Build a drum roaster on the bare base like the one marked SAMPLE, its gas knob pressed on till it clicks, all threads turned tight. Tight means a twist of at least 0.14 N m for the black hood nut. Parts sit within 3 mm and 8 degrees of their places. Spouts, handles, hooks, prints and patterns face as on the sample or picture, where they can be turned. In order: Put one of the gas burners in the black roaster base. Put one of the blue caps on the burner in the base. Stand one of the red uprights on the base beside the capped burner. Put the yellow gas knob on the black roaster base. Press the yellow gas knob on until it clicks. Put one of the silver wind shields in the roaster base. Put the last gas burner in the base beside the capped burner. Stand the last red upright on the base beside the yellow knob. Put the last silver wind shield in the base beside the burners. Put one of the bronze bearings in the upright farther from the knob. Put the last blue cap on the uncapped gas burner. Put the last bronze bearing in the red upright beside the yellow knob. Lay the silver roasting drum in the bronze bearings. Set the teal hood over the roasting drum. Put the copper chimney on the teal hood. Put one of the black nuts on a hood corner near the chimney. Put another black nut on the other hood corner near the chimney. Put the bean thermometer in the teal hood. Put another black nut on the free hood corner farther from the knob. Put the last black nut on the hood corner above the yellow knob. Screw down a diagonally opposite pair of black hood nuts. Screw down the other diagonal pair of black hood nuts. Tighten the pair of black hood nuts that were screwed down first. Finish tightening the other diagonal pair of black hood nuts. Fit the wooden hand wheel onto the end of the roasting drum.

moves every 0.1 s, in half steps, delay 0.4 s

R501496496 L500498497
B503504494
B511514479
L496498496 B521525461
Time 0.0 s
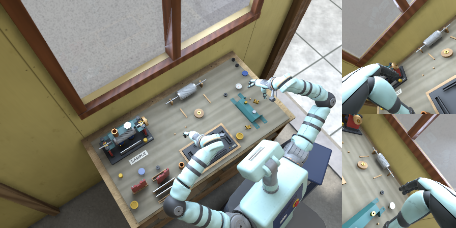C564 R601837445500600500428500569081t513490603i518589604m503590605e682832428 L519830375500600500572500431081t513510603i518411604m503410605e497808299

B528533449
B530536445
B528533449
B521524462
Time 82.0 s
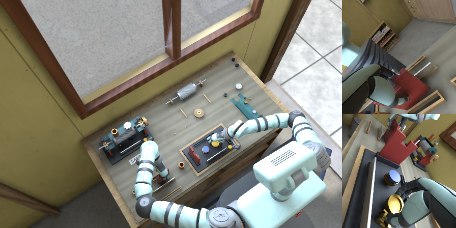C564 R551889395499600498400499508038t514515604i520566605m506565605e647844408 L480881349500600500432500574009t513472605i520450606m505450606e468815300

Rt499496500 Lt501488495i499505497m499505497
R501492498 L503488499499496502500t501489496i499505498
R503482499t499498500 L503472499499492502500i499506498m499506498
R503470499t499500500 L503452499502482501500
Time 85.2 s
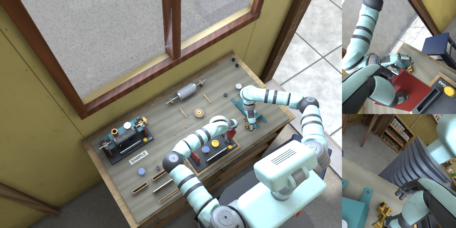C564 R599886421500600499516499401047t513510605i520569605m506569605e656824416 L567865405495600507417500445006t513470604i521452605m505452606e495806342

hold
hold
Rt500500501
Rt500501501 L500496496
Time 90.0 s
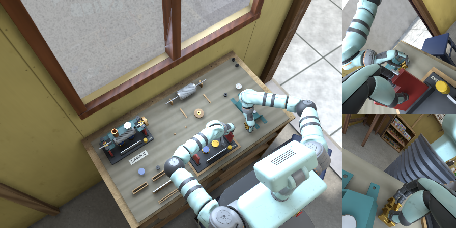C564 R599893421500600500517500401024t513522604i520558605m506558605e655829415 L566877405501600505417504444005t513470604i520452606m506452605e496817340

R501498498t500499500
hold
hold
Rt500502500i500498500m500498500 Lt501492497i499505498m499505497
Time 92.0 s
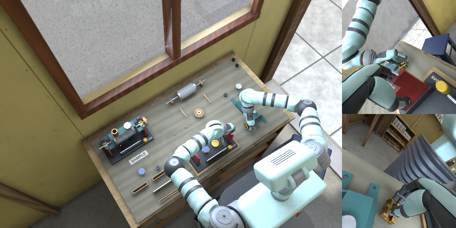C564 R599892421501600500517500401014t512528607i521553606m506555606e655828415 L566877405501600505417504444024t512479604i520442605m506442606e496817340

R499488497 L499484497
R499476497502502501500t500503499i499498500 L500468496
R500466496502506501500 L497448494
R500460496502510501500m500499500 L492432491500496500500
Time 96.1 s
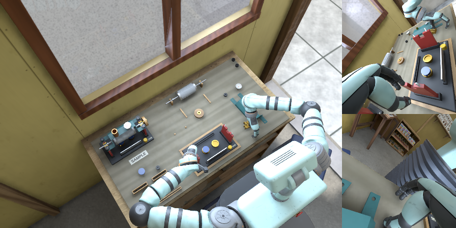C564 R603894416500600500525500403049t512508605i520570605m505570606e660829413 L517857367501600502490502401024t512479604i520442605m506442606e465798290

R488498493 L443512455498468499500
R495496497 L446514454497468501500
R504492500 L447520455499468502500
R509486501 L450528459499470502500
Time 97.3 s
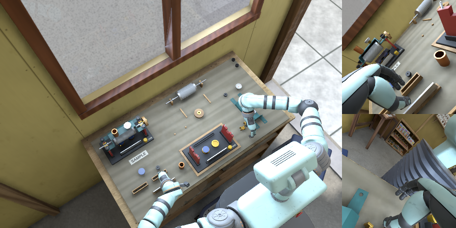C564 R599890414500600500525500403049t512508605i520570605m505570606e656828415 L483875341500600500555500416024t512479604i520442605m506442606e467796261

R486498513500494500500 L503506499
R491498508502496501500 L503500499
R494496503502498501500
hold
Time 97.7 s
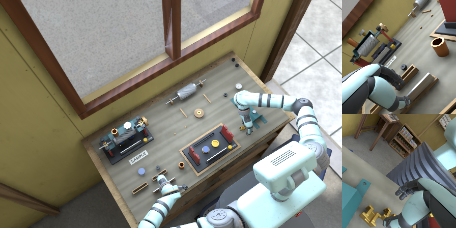C564 R594889418500600499532500405049t512508605i520570605m505570606e650827417 L481884340501600500555500417024t512479604i520442605m506442606e467802262

hold
R503498499
hold
hold
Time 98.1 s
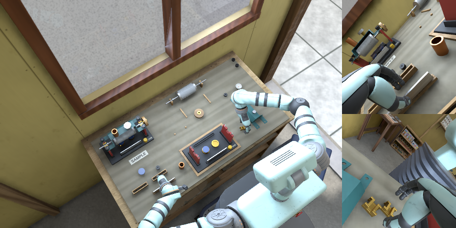C564 R592889420500600500534500406049t512508605i520570605m505570606e647827417 L482885340500600500555500417024t512479604i520442605m506442606e467803262

R504500500 L502498501
hold
L503496499
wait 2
Lt500498500i500503500m500503500
L501502498t501495499m500503499
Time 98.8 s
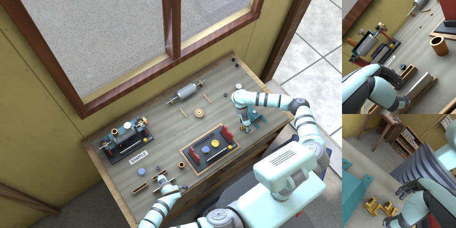C564 R592889420500600500534500406049t512508605i520570605m505570606e647827417 L482885340500600500555500417024t512479604i520442605m506442606e467803262

L501508498t500498500m500502500
L503510499500498500500t500499500
L503508499
L501508498
L502508497
L501508498
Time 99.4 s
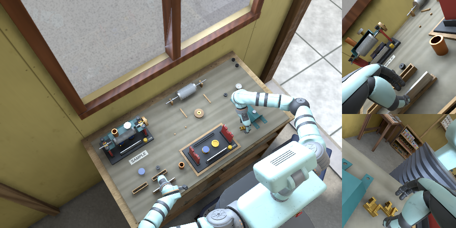C564 R592889420500600500534500406049t512508605i520570605m505570606e647827417 L482886340500600500555500417018t513476604i520445605m506445605e467804263

L501508498
L501508498499500502500
L501508498
L501504498
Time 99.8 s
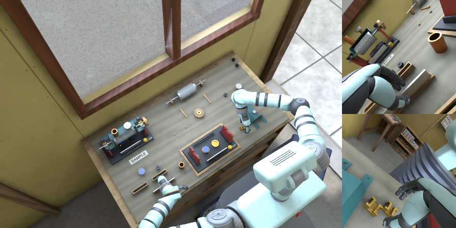C564 R592889420500600500534500406049t512508605i520570605m505570606e647827417 L482889340500600500556500417019t512476604i520445605m506444606e467805263

hold
hold
Rt500503500i500498500m500498500 Lt500498500i500503500m500503500
Rt500506500i500495500m500495500 Lt500496500i500505500m500506500
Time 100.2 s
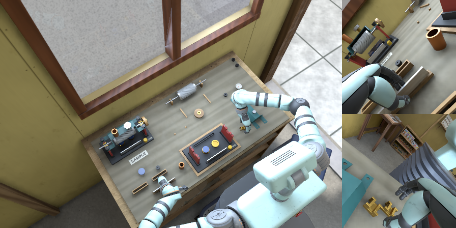C564 R592889420500600500534500406049t512508605i520570605m505570606e647827417 L481891340500600499556500417019t512476604i520445605m506444606e467807264

Lt500496500i500505500
Rt500505500i500495500m500495500 Lt500496500i500506500m500506500
Ri500499500m500498500 Lt500496500i500506500m500506500
Rt500507499i500497499m500496499 Lt500496500i500506500m500506500
Rt500501500i500499500m500499500 Lt500496500i500506499m500506499
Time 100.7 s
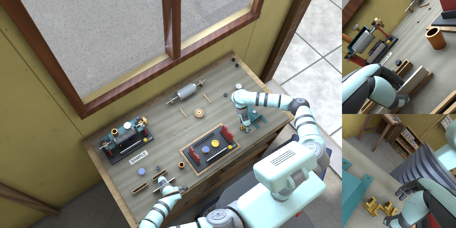C564 R592889420500600500534500406043t513512605i520568606m505568606e647827417 L481892340500600499556500417014t513474604i520448606m506448606e467808264

Ri500499500 Lt500496500
Lt500498499i499502499m500502499
Lt501493498i499503499m499502499
Rt500499500 Lt501489496i498504499m499504498
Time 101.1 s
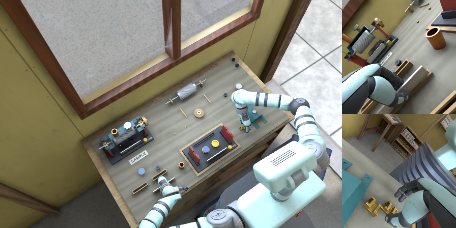C564 R592889420500600500534500406034t513517604i520564605m505563605e647827417 L481892340500600499556500417003t513470604i520455606m506455606e467808264

Li499505498m499505497
L501496498t501489496i499506498m500506497
R500494500500502500500 L501486498
R500490500500504500500 L503472499
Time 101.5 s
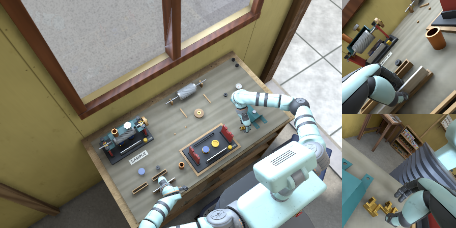C564 R592889420500600500534500406035t512516605i520564605m505563606e647827417 L481892340500600499556500417001t513469605i520456605m505456606e467808264

R501494498500506500500 L504452500i498506498
R501500498 L505434503
R501502498 L514420513
R501502498 L524414526
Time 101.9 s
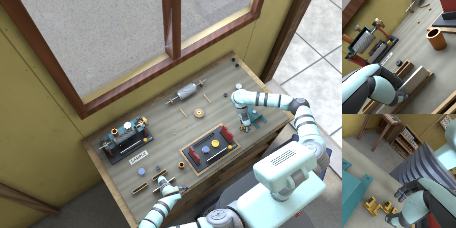C564 R592889420500600500533500406036t512515605i520564605m505563606e647827417 L481890340500600499556500417000t513468604i521456606m506456605e467807263

L539420541499500502500e491478539
L549428554e490494568
L560440565499500502500e488506588
L562452568e493510603
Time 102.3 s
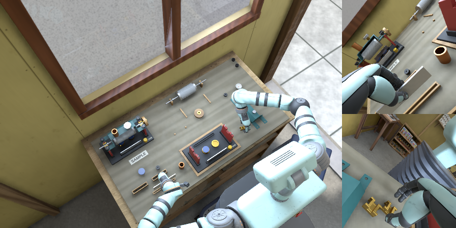C564 R592889420500600500531500405036t512515605i520564605m505563606e647827417 L483875342500600500556500417000t513469604i520457606m506456605e467799262

L564460572499500502500
L566466573
L568472574
L570478575
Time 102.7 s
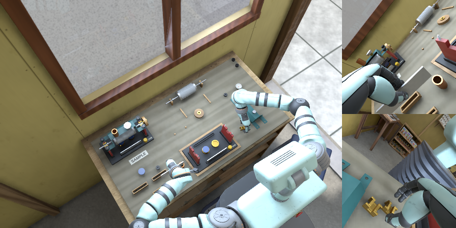C564 R592889420500600500531500405036t512515605i520564605m505563606e647827417 L494861355498600499556500417000t513469604i520457606m506456605e465797275

L570484575499500502500
L570488575
L570498575
L568510574502502501500
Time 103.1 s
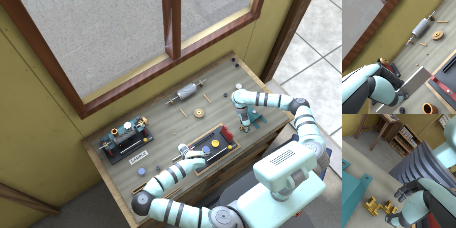C564 R592889420500600500531500405036t512515605i520564605m505563606e647827417 L509855371498600498556500417000t513469604i520457606m506456605e467799300

L562528568501502503500
L554548559
L539570544
L525584528
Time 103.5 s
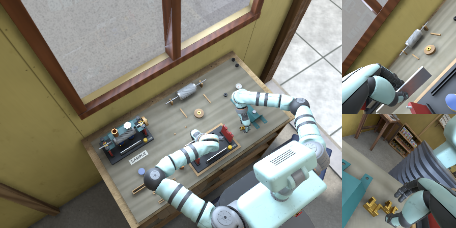C564 R592889420500600500531500405036t512515605i520564605m505563606e647827417 L524854389497600497556499417000t513469604i520457606m506456605e477799324

L513580514
L503570502502500501500
L499550497
L499534497
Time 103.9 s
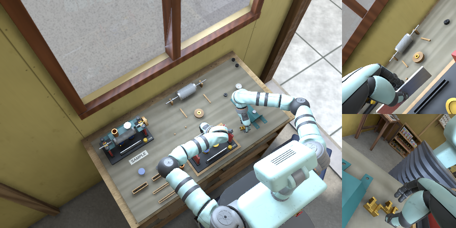C564 R592889420500600500531500405036t512515605i520564605m505563606e647827417 L535867401495600496556499417000t513468604i520457606m506456605e490807338

L498518496
L499506497
hold
hold
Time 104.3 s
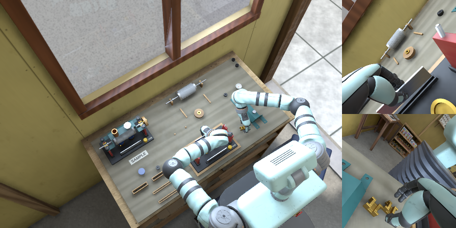C564 R592889420500600500531500405036t512515605i520564605m505563606e647827417 L536881403495600496556500417000t513469604i520457606m506456605e495818339

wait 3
R498496496 L499496495
hold
R498496496 L498496496
hold
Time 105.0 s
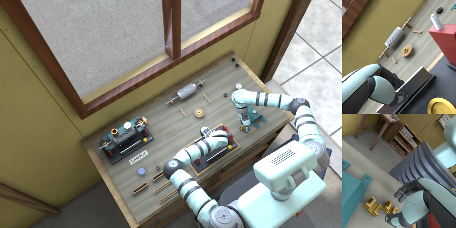C564 R592889420500600500531500405036t512515605i520564605m505563606e647827417 L536883403495600497556500417000t513469604i520457606m506456605e495820339

hold
Rt500502500i500498500m500497500 L499498497
R499500497t500505500i500495500m500495500 L500502496506496501500
R499504497i500495500 L499504495513494505500
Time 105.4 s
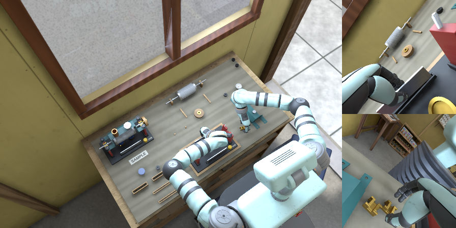C564 R591889420500600500531500405036t512515605i520564605m505563606e647827417 L536883402495600497556500417000t513469604i520457606m506456605e495820338

R500504496i500498499m500498499 L499506495513494505500
R500504496i500498500m501499500 L500508496
R499504497t500503499i500498500m500498499 L503506499
R499504497t500501500i500499500m500499500 L504504500501500498500
R499504497 L503502499502500497500
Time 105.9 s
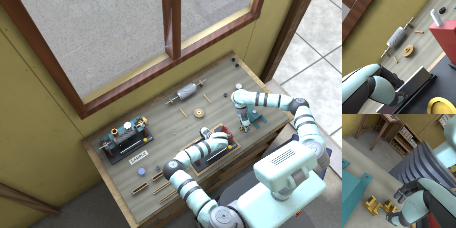C564 R591890420500600500531500405028t512519605i520560605m505560606e646828417 L536884402493600501558505418000t513469604i520457606m506456605e495821338

R499504497501502498500t500499500 L499500497502500497500
R499502497t500499500m500501500 L498502496503500495500
R499502497 L498504496505500496500t502489497
R500504496 L498504496504500498500
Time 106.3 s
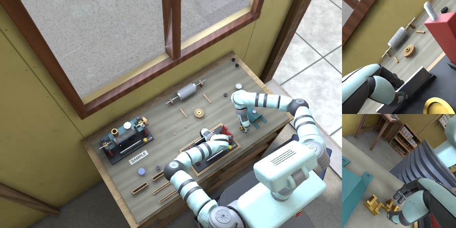C564 R591892420500600500531500405024t513522604i520558605m505558605e646829416 L536886402492600504559508419000t513469604i520457606m506456605e496823338

R502504497 L499506497
R501502498 L499506497e502498501
hold
hold
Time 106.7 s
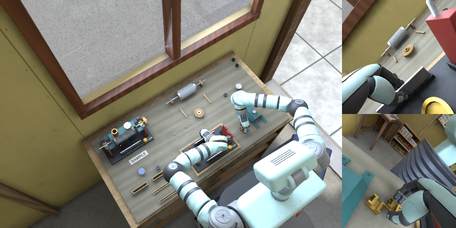C564 R591893420501600500530500405025t512521604i520558605m505558605e646830416 L536887402496600506559508420000t513469604i520457606m506456605e494824336

hold
Rt500505500i500496500m500496500 Lt501494498i499503499m499503499
Lt500501500i500501500m500501500
Rm500496500 Li500499500m500499500
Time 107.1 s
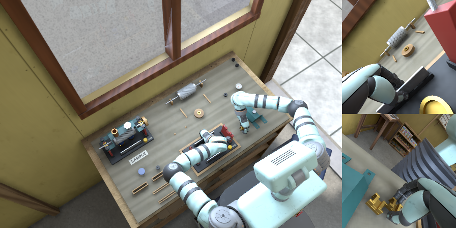C564 R591894420500600500530500405025t512520604i520558605m505559605e645830416 L536888402496600507559508420000t513468605i520457606m506456605e495824336

Rt500504500i500496500m500496500 Lt500502500i500498500m500498500
Rt500504500m500496500 Lt500502500i500497500m500497500
Rt500504500i500496500m500496500 Lt500502500i500496500m500497500
Rt500501500i500501500m501500500 Lt500508500i500490500m500491500
